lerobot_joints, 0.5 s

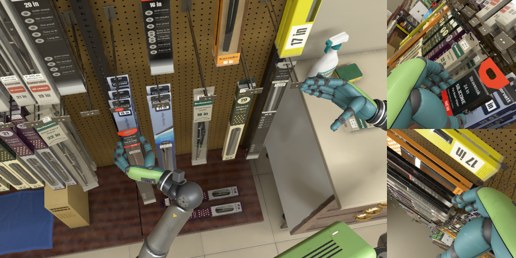R joints 66 53 -20 119 107 -39 89, 419 -119 1486, -23 96 17, 97 21 10, 96, tips 15 -12 123, 21 106 124, 4 106 125, -13 107 122, -28 104 102. L joints 29 24 -19 135 -42 -98 124, 529 328 1235, 99 13 -3, 13 -99 0, 47, tips 14 -15 124, 21 -77 125, 4 -77 125, -12 -78 121, -28 -74 109. Camera 55 269 2260, 42 -11 -90, -21 -98 2
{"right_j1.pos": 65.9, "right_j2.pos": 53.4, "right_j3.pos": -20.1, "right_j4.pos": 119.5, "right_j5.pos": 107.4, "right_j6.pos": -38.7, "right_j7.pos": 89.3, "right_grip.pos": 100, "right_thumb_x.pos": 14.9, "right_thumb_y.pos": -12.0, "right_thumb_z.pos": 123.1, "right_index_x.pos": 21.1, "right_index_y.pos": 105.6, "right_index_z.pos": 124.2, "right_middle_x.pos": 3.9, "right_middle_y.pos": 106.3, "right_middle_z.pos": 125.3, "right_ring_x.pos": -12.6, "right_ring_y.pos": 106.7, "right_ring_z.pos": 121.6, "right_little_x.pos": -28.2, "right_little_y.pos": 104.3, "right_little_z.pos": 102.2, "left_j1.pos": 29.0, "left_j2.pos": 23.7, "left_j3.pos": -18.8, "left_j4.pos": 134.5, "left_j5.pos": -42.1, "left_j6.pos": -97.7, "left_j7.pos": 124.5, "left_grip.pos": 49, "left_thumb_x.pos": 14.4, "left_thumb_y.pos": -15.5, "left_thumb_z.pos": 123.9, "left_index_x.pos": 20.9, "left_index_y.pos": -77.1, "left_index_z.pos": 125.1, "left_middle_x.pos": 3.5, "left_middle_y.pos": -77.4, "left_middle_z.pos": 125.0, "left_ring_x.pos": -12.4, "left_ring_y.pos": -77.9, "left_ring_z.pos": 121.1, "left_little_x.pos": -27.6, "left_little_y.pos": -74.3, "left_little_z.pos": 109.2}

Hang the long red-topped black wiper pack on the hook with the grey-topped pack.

{"right_j1.pos": 65.9, "right_j2.pos": 53.5, "right_j3.pos": -20.0, "right_j4.pos": 119.5, "right_j5.pos": 107.4, "right_j6.pos": -38.7, "right_j7.pos": 89.2, "right_grip.pos": 100, "right_thumb_x.pos": 14.9, "right_thumb_y.pos": -12.0, "right_thumb_z.pos": 123.1, "right_index_x.pos": 21.1, "right_index_y.pos": 105.6, "right_index_z.pos": 124.3, "right_middle_x.pos": 3.9, "right_middle_y.pos": 106.3, "right_middle_z.pos": 125.3, "right_ring_x.pos": -12.6, "right_ring_y.pos": 106.7, "right_ring_z.pos": 121.6, "right_little_x.pos": -28.1, "right_little_y.pos": 104.3, "right_little_z.pos": 102.2, "left_j1.pos": 32.3, "left_j2.pos": 8.7, "left_j3.pos": -33.9, "left_j4.pos": 132.2, "left_j5.pos": -55.9, "left_j6.pos": -100.6, "left_j7.pos": 120.9, "left_grip.pos": 33, "left_thumb_x.pos": 15.5, "left_thumb_y.pos": -25.9, "left_thumb_z.pos": 122.6, "left_index_x.pos": 20.9, "left_index_y.pos": -72.6, "left_index_z.pos": 125.1, "left_middle_x.pos": 3.7, "left_middle_y.pos": -74.8, "left_middle_z.pos": 125.0, "left_ring_x.pos": -12.3, "left_ring_y.pos": -76.5, "left_ring_z.pos": 120.9, "left_little_x.pos": -27.6, "left_little_y.pos": -74.2, "left_little_z.pos": 109.2}
